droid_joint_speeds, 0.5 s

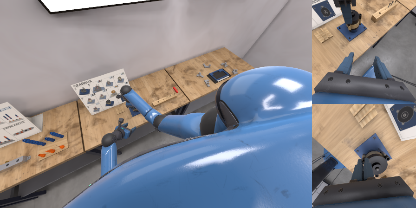R joints -19 25 74 0 -99 137, 557 -55 109, 0 0 -100, 88 -48 0, 7. L joints -20 -18 120 22 -68 145, 394 20 136, 39 -52 -76, -80 -60 0, 60. Torso joints 831. Base. Camera 90 -31 881, 45 -24 -86, -47 -88 0

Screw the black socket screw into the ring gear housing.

[0.00, 0.00, 0.01, 0.00, -0.01, 0.92, 1.00, 0.00, 0.00, 0.00, 0.00, 0.00, 0.00, 0.36, 0.000, 0.000, 0.000, 0.000]
